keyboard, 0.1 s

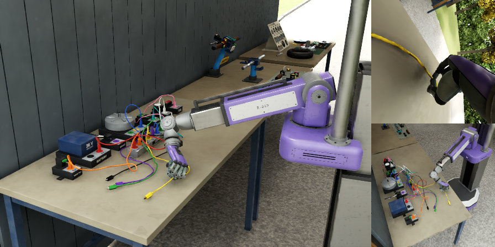R -43 791 1392, -37 85 -38, 71 0 -70, 0, tips 18 41 103, 20 53 103, 7 33 70, -8 28 64, -17 31 56. Base. Camera 805, 0 37 93, 100 -1 0

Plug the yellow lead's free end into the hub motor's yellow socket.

> d1 f3 w2
